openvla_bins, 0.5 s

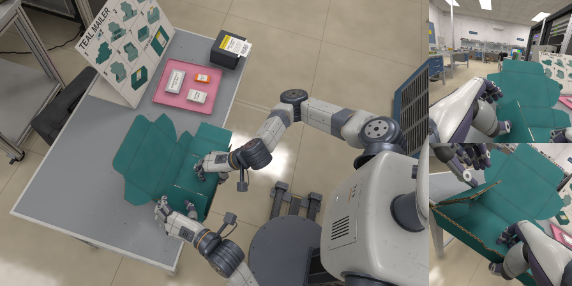R -13 120 1034, -15 54 83, -96 -26 0, 44, tips 15 15 125, 21 68 125, 4 80 123, -12 74 121, -28 73 109. L -111 170 892, -26 -43 87, 91 19 37, 51, tips 14 -14 124, 21 -80 125, 4 -81 125, -12 -81 122, -27 -83 109. Base. Camera 994, 7 -44 -89

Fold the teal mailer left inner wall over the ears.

128 128 128 128 128 128 115 128 128 128 128 128 128 128 128 128 128 128 128 128 128 128 116 131 146 128 128 128 142 129 129 128 128 128 128 128 128 128 128 128 128 128 128 128 128 128 128
